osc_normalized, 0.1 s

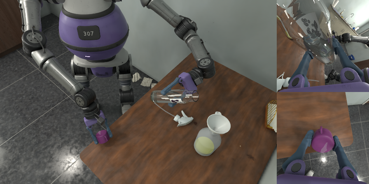R 669 74 52, 50 27 -82, 40 -91 -6, 54. L 598 367 245, 51 -82 -28, -39 -50 77, 50. Camera 1074 215 908, -61 3 -79, 5 100 0

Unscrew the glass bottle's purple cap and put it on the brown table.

[0.001, -0.005, -0.047, 0.000, 0.000, 0.000, 0.12, 0.062, 0.104, 0.001, -0.089, 0.065, 0.003, 0.18]
